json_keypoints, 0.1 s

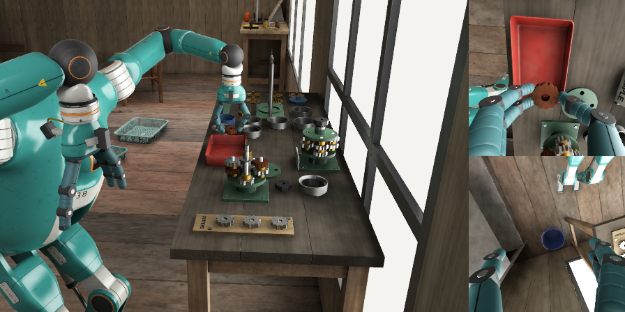R 387 -299 247, 1 1 -100, 0 100 1, 126, tips 0 -75 146, 12 74 147, -12 74 147. L 375 446 117, 0 1 -100, 96 29 0, 34, tips 0 25 145, 12 -27 146, -12 -26 146. Base. Camera 841 -865 633, -30 86 -41, 94 33 1
{"right": {"points": [386.2, -299.6, 366.9, 387.0, -371.9, 246.5, 386.9, -225.8, 247.4], "thumb": [0.0, -74.9, 145.6], "index": [11.5, 73.6, 146.7], "middle": [-11.5, 73.6, 146.7]}, "left": {"points": [375.0, 445.2, 237.3, 400.7, 453.8, 117.3, 348.6, 437.9, 117.3], "thumb": [0.0, 24.9, 144.5], "index": [11.5, -26.9, 146.4], "middle": [-11.5, -26.4, 146.1]}, "base": [0.0, 0.0, 0.000]}

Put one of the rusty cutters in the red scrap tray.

{"right": {"points": [386.0, -299.4, 367.2, 386.9, -371.9, 246.8, 386.9, -225.8, 247.6]}, "left": {"points": [348.8, 491.3, 213.3, 367.5, 497.3, 93.3, 329.4, 486.7, 93.3], "thumb": [0.0, 7.9, 138.5], "index": [11.5, -10.6, 141.5], "middle": [-11.5, -11.2, 142.1]}, "base": [0.0, -0.1, 0.000]}
